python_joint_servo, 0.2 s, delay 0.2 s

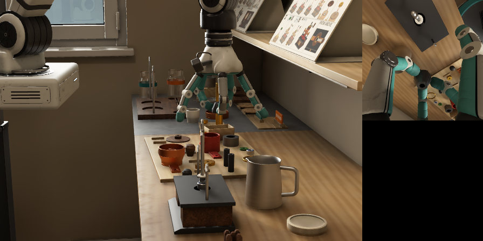R joints 29 29 95 0 55 -125, 556 -276 211, 1 0 -100, -10 100 -1, 27, tips 0 -22 132, 89 -28 145, 13 17 132, -13 17 132, -95 -31 143. Torso joints 722. Base. Camera 471 -1560 488, 0 97 -22, 100 0 -1
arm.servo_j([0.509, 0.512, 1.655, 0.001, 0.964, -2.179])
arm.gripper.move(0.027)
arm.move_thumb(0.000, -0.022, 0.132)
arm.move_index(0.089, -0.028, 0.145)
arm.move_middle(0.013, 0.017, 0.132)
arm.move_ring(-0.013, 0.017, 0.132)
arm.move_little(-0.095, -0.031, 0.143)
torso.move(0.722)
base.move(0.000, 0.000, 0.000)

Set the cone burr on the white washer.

arm.servo_j([0.654, 0.524, 1.583, -0.004, 1.026, -2.197])
arm.gripper.move(0.012)
arm.move_thumb(0.000, -0.018, 0.130)
arm.move_index(0.089, -0.029, 0.145)
arm.move_middle(0.011, 0.015, 0.130)
arm.move_ring(-0.011, 0.015, 0.130)
arm.move_little(-0.100, -0.033, 0.140)
